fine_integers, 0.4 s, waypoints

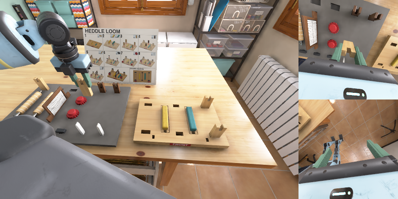R 326 -378 270, 0 0 -100, 0 -100 0, 110. L 408 441 159, 9 5 -100, 36 -93 -1, 35. Base. Head 24 45. Camera 144 33 473, 65 29 -71, 40 -91 0
32571,-37767,26966,31408,19,-12,11000,40803,44126,15949,-30574,-5603,-1439,3538,0,0,0,4165,7838

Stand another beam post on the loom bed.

32579,-37777,26978,31417,15,-5,11000,39445,29073,13851,-30672,-5609,-1348,55,-10,9,1,4163,7839
